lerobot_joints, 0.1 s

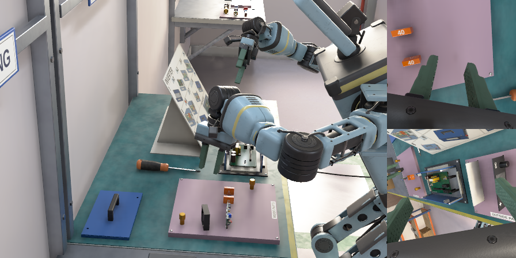R joints 64 70 -9 114 -65 80 42, 461 -304 178, 24 72 -65, 0 -67 -74, 110. L joints 118 50 -80 107 -100 99 123, 533 273 86, 16 11 -98, 91 -39 10, 36. Torso joints 353. Base. Camera 482 1750 877, 6 -91 -41, -100 -8 3
{"right_j1.pos": 63.8, "right_j2.pos": 69.6, "right_j3.pos": -9.3, "right_j4.pos": 114.0, "right_j5.pos": -65.4, "right_j6.pos": 80.2, "right_j7.pos": 41.6, "right_grip.pos": 100, "left_j1.pos": 118.3, "left_j2.pos": 50.2, "left_j3.pos": -79.6, "left_j4.pos": 107.2, "left_j5.pos": -100.2, "left_j6.pos": 98.5, "left_j7.pos": 122.5, "left_grip.pos": 33, "t1.pos": 352.6, "forward.pos": 0.0, "left.pos": 0.0, "turn_left.pos": 0.0}

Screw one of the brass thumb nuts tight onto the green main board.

{"right_j1.pos": 63.8, "right_j2.pos": 69.6, "right_j3.pos": -9.3, "right_j4.pos": 114.0, "right_j5.pos": -65.5, "right_j6.pos": 80.1, "right_j7.pos": 41.5, "right_grip.pos": 100, "left_j1.pos": 117.5, "left_j2.pos": 52.8, "left_j3.pos": -78.3, "left_j4.pos": 99.0, "left_j5.pos": -98.7, "left_j6.pos": 98.8, "left_j7.pos": 124.2, "left_grip.pos": 33, "t1.pos": 352.7, "forward.pos": -0.1, "left.pos": 0.0, "turn_left.pos": 0.0}
